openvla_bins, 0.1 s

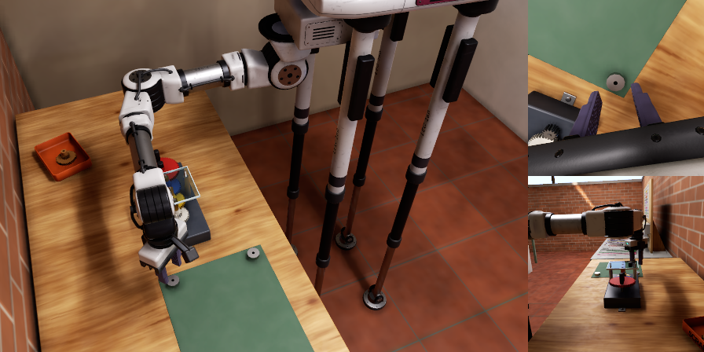R -210 208 1089, -1 69 72, -44 64 -62, 41. Base. Camera 1850, 1 -69 -73

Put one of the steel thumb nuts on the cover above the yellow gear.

128 134 134 128 128 128 95 128 128 128
